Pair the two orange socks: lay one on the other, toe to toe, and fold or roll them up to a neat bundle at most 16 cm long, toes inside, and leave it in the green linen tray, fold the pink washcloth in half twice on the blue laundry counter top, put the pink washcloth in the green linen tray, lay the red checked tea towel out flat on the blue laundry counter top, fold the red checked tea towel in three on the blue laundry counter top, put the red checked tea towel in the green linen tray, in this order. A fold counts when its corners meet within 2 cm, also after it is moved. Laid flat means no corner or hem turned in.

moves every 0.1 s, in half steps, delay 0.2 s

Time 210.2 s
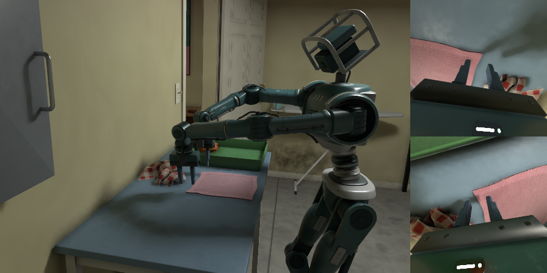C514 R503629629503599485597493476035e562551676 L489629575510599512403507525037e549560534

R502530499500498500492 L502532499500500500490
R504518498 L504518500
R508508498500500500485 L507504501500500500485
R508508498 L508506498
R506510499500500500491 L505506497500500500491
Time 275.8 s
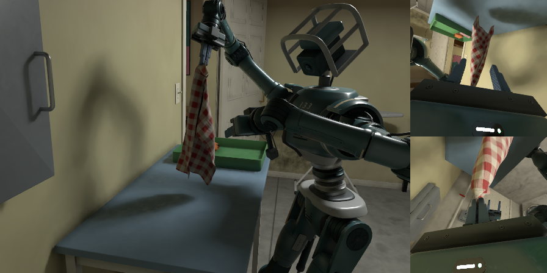C514 R502511551486586450585536538003e538503636 L527557497468542585406500465055e611550419

hold
hold
hold
hold
hold
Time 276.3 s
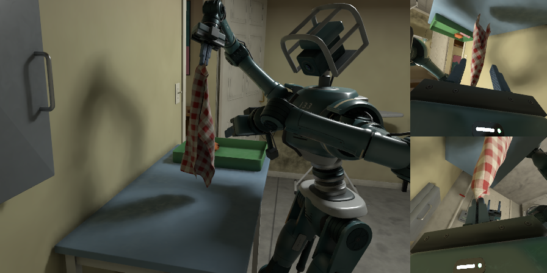C514 R502511551486586450585537538003e538503636 L527557497469542585406500465055e611550419

hold
hold
hold
hold
hold
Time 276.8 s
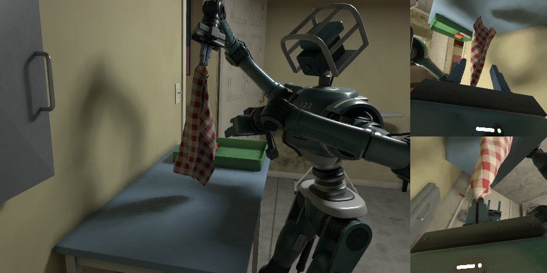C514 R502511551486586450585537538003e538503636 L527557497469542585406500465055e611550419

hold
hold
hold
hold
hold
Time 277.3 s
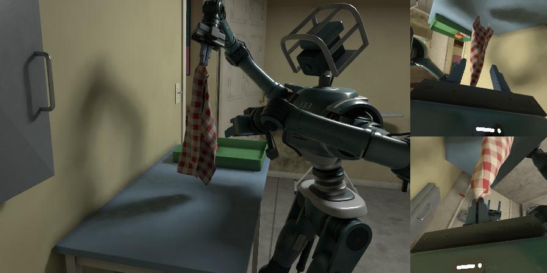C514 R502511551486586450585537538003e538503636 L527557497469542585406500465055e611550419

hold
hold
hold
hold
hold
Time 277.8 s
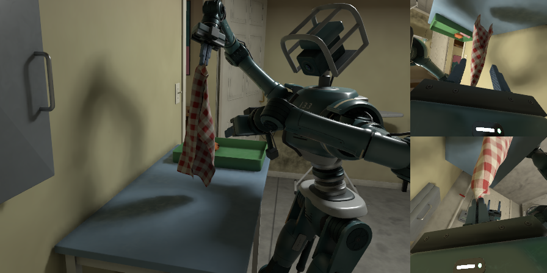C514 R502511551486586450585537538003e538503636 L527557497468542585406500465055e611550419

hold
hold
hold
hold
hold
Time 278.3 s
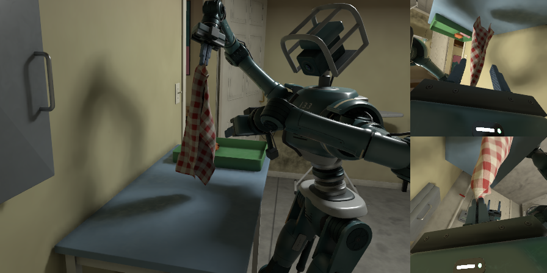C514 R502511551486586450585537538003e538503636 L527557497468542585406500465055e611550419

hold
hold
hold
hold
hold
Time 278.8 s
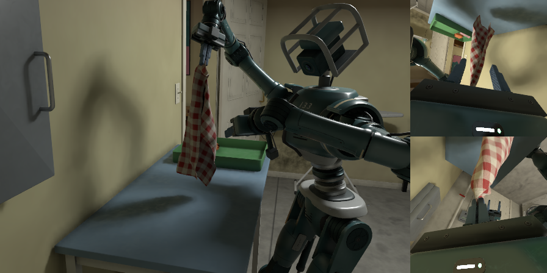C514 R502511551486586450585537538003e538503636 L527557497468542585406500465055e611550419

hold
hold
hold
hold
hold
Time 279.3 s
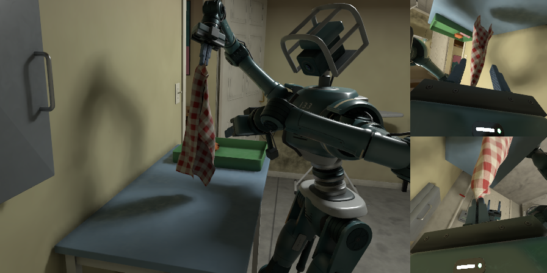C514 R502511551486586450585537538003e538503636 L527557497468542585406500465055e611550419

hold
hold
hold
hold
hold
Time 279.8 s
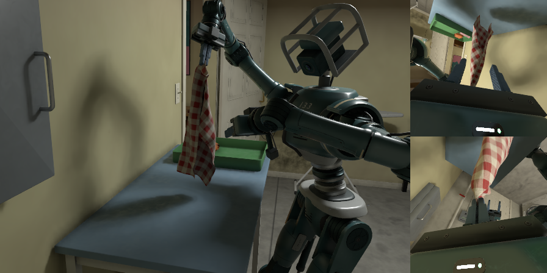C514 R502511551486586450585537538003e538503636 L527557497468542585406500465055e611550419

hold
hold
hold
hold
hold
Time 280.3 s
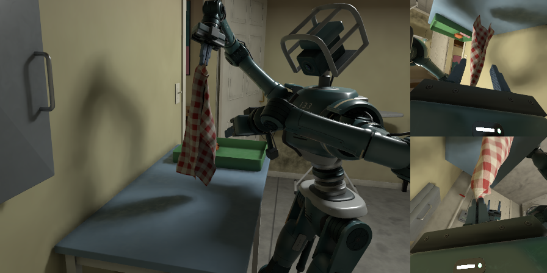C514 R502511551486586450585537538003e538503636 L527557497468542585406500465055e611550419

hold
hold
hold
hold
hold
hold
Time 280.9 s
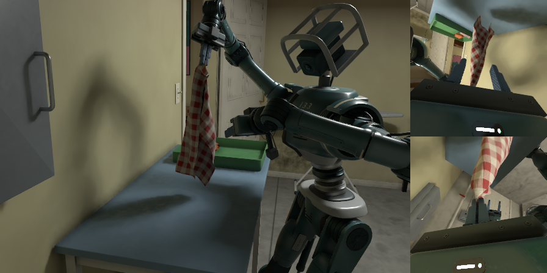C514 R502511551486586450585537538003e538503636 L527557497468542585406500465055e611550419

hold
hold
hold
hold
hold
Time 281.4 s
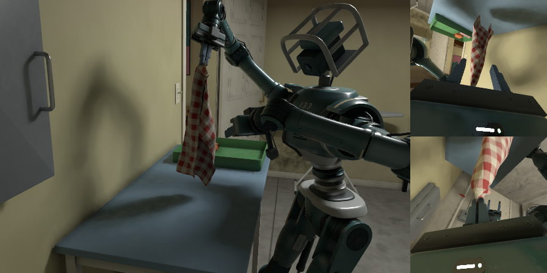C514 R502511551486586450585537538003e538503636 L527557497468542585406500465055e611550419

hold
L491516514497500499500
L482536530495500498496
R498500501 L471554544494498497500
L462564553491496496492
L460570557489498497500
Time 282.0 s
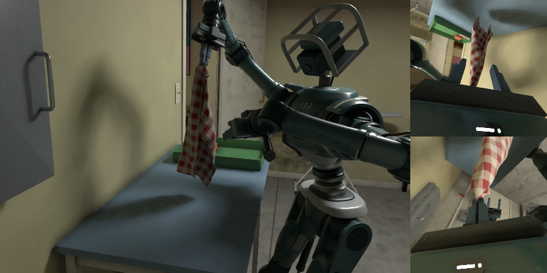C514 R502511551486586450585537538003e538503636 L525561500469544584406500465055e607550419

L461574559489498497496
L459574560489496497500e423496520
L459572560488496495496e419490526
L460572562488496495500e415492535
L459574560489496497497e418498541
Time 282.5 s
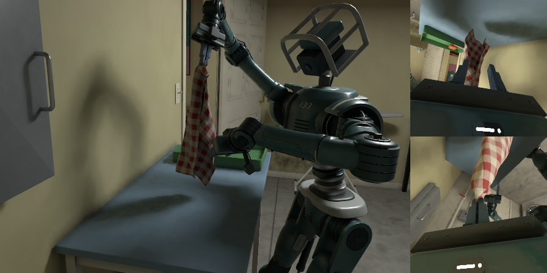C514 R502511551486586450585537538003e538503636 L515580516469553579407500463043e588550423

L460570557489496497500e422494545
L462566553491498496500e425496551
L469552545492498497500
L478538532495498498500
L490520514497498499500
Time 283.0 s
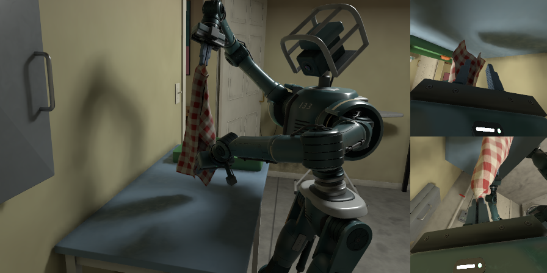C514 R502511551486586450585537538003e538503636 L504600533470562572408500461036e565549434

hold
hold
hold
L498500501
hold
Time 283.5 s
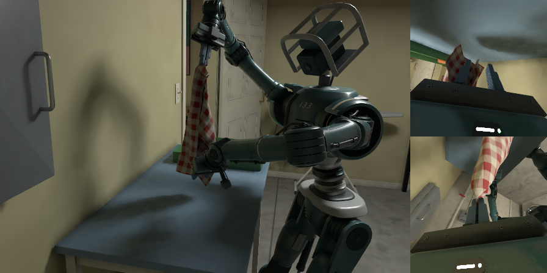C514 R502511551486586450585537538003e538503636 L501605537470564570408500460036e559549439

L500500500500500500497
L497506511
L489512526
L483518536
L481520541
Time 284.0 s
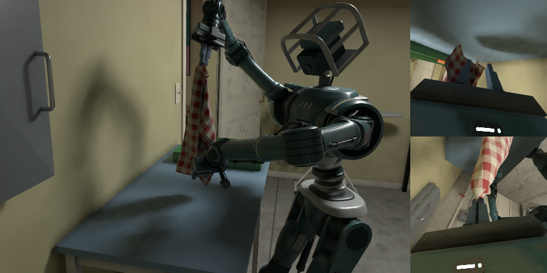C514 R502511551486586450585537538003e538503636 L500606539470564570408500460033e558549440

L481520541
L484518538
L485514532
L488512529
L492508520
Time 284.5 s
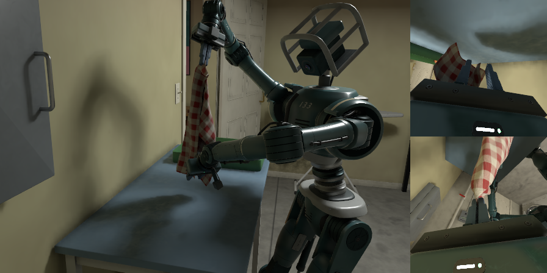C514 R502511551486586450585537538003e538503636 L495612549470564570408500460033e550551449

hold
hold
L499500498500500500467
hold
hold
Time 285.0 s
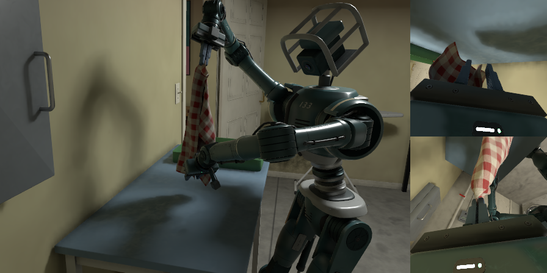C514 R502511551486586450585537538003e538503636 L494613553470564570408500460032e547552453

hold
hold
hold
hold
hold
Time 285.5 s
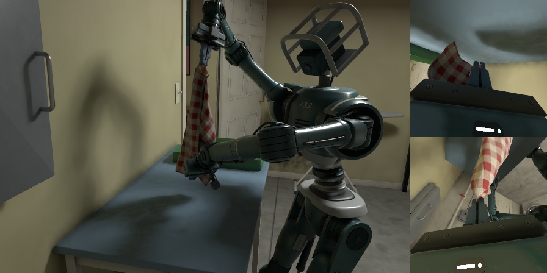C514 R502511551486586450585537538003e538503636 L494613553470564570408500460002e547552453

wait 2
R502502508502492504500 L507488487
R504502516506482508500 L514474470497502499500
R507502521509474513500 L519462459495504498500
R508502525510470515500 L522454452
R508504528510466515500 L521452450496504497500
R506506529510466515500 L523452449496504497500
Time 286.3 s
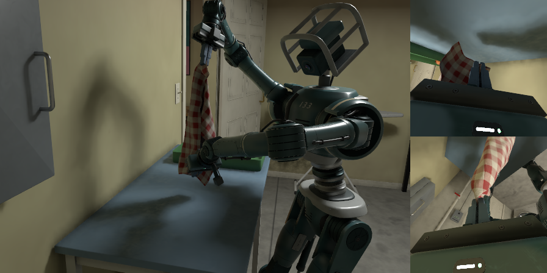C514 R503512555487587452575540552003e537504637 L497607546471566569408500462002e551549448

R506506529510466515500 L523454449496504497500
R508504528510466515500 L523454449495504498500
R507502526509466513500 L523454449496504497500e541480470
R507504526511466512500 L521452450496504497500
R508504528511466512500 L521454450495504496500
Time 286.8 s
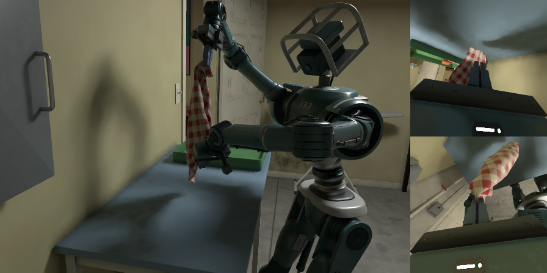C514 R505513563489589457547543577003e537507641 L504593531475569568406500465002e562545437

R508504528509464513500e505506513 L524454451495504496500
R508506528508464511500e506506515 L524452451495506498500
R511508526508466511500 L526454455495506498500
R513512525508464511500 L530452457494504497500
R516516526510464511500 L532452461494504497500
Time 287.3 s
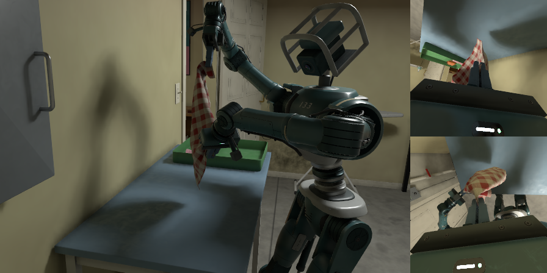C514 R507514570492592461514539591003e537509644 L510580518479572566405501469002e574541429

R519518524509464509500 L534452466494504497500
R521520523509464509500 L536452470494506497500
R523526522508464507500 L538450473492506497500
R525528521508464507500 L541448474492504497500
R529530521508464507500 L543450478492504497500
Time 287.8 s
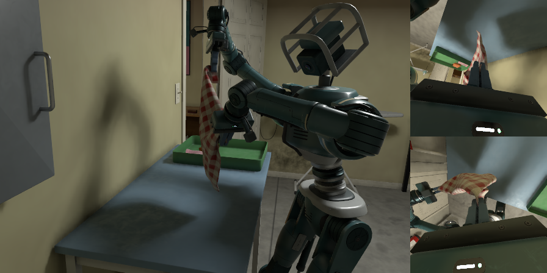C514 R512519577495594467477531592003e537514649 L519566508484577562404501473002e584538426

R533534519507464505500e508518523 L547450482491506496500
R533536519506464503500 L548448484489506497500e521476501
R531534520506464503500 L545448483489506497500
R531534520506462503500 L545450483491506496500
R533534519506462503500 L545450483491506496500
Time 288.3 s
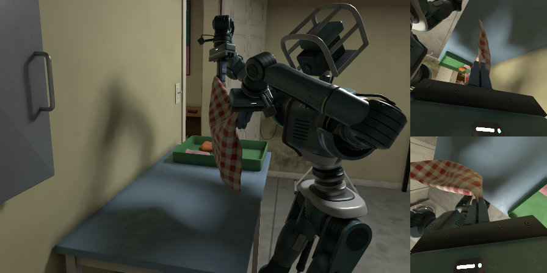C514 R520529582501596472445523580003e538519655 L532552502488583555403501477002e591533424

R533534519506464503500 L547448482491506496500
R530534518505464502500 L546450485492506497500
R526528516504470500500 L539458489492504497500
R520520512503478501500e509508513 L528468490494504497500
R510512506503488501500 L515484494
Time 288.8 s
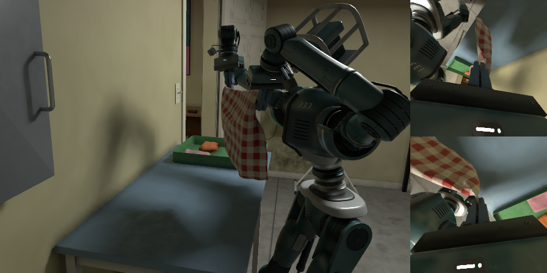C514 R529538588506598479420518557003e539526660 L545538497493587548402502481002e594528425

hold
R500500500500500500500 L500500500
L500500500
hold
hold
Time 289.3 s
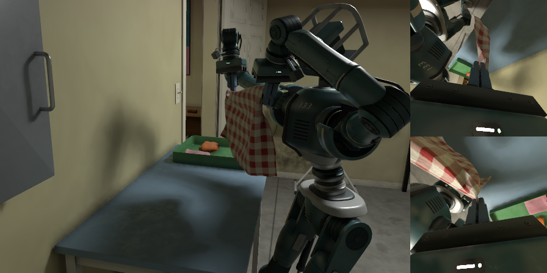C514 R531540589507598480416516551003e540527661 L548535496495588547402503483002e595527425

B499502494
B496506480
B492510464
B489514451
B487518441
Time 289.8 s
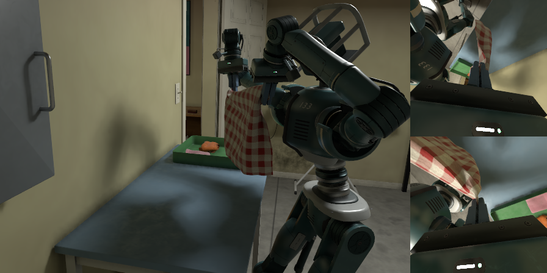C514 R533540591507598480418517555003e544527662 L547535498497588547401504487002e592527425

B486520435
R499500498 B486520432
B487519434
B488517441
B489515450
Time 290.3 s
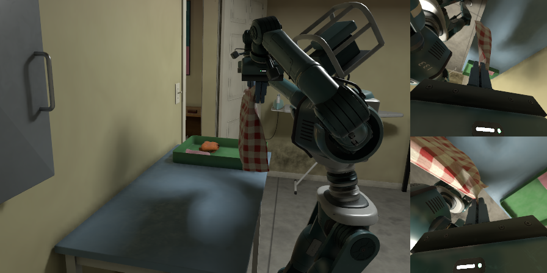C514 R553540599501598479433516573003e578527667 L544535506508588546401504511002e571527425

B492511463
B496506479
hold
hold
hold
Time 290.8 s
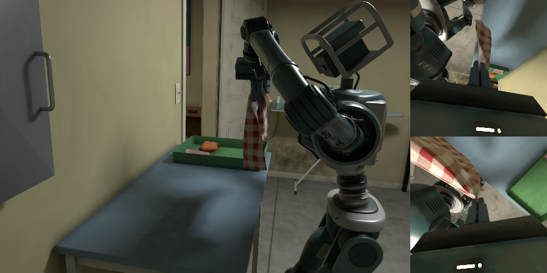C514 R565540602498598479444516581003e603527665 L543535511515588545403503525002e556527427

hold
hold
hold
hold
hold
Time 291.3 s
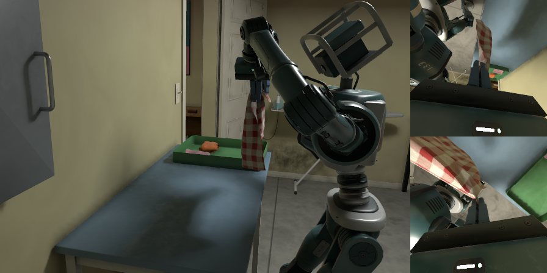C514 R565540602499598479444517581003e603527665 L542535511514588545403503525002e556527427

hold
hold
hold
hold
hold
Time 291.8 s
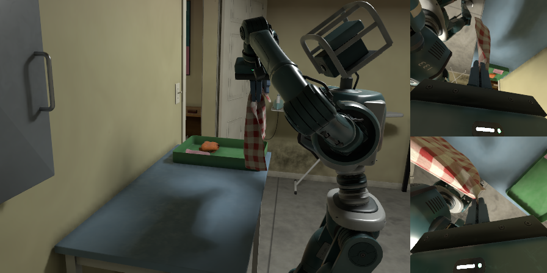C514 R565540602499598479444517581003e603527665 L542535511514588545403503525002e556527427

hold
hold
hold
hold
hold
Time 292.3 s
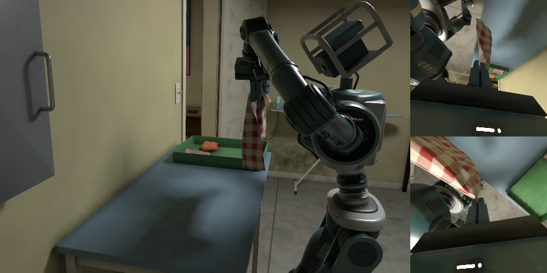C514 R565540602499598479444517581003e603527665 L542535511514588545403503525002e556527427

hold
hold
hold
hold
hold
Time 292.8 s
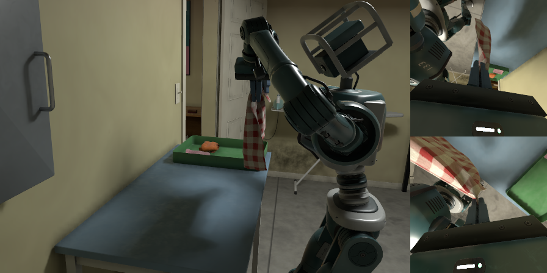C514 R565540602499598479444517581003e603527665 L542535511514588545403503525002e556527427

hold
hold
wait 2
R516520496500504496500 L514520497500502496500
R532542492497506490500 L530540493498502492500
R542558489496508488500 L541556488497502490500
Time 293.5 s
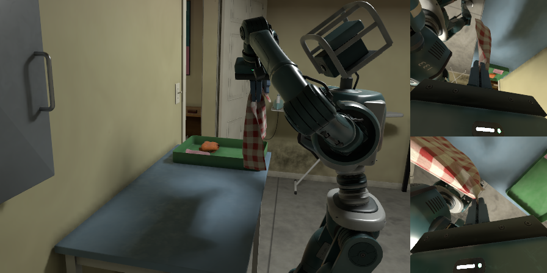C514 R565541602499598479445517582003e603527665 L543535511515588545403504525002e556527427

R546568489497510486500 L545566488497504490500
R538578491497508486500e532530517 L536576490499504489500
R525584496499506489500 L521582493497504490500
R511586499499502494500 L509586495498502492500
R503588501499500494500 L502586499
